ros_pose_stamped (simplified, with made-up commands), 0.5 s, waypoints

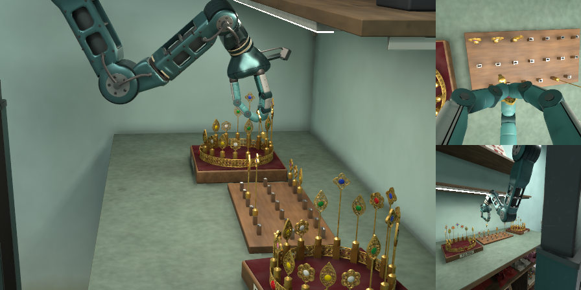R 538 -40 208, 26 -21 -94, -54 -84 4, 0, tips 0 -7 151, 6 3 152, -10 6 152. Base. Camera 305 -1393 534, 10 95 -28, 100 -9 1
pose: {position: {x: 0.5380, y: -0.0402, z: 0.2075}, orientation: {x: 0.947, y: -0.275, z: 0.155, w: 0.067}}
gripper: {position: 0.0000}
thumb: {thumb_x: 0.0000, thumb_y: -0.0068, thumb_z: 0.1511}
index: {index_x: 0.0058, index_y: 0.0033, index_z: 0.1516}
middle: {middle_x: -0.0098, middle_y: 0.0057, middle_z: 0.1517}
base: {forward: 0.0000, left: 0.0000, turn_left: 0.000}

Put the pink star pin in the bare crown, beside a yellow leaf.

pose: {position: {x: 0.4757, y: 0.1235, z: 0.1997}, orientation: {x: 0.958, y: -0.265, z: 0.083, w: 0.074}}
thumb: {thumb_x: 0.0000, thumb_y: 0.0039, thumb_z: 0.1449}
index: {index_x: -0.0091, index_y: -0.0056, index_z: 0.1417}
middle: {middle_x: 0.0064, middle_y: -0.0033, middle_z: 0.1417}
base: {forward: 0.0001, left: 0.0000, turn_left: 0.000}
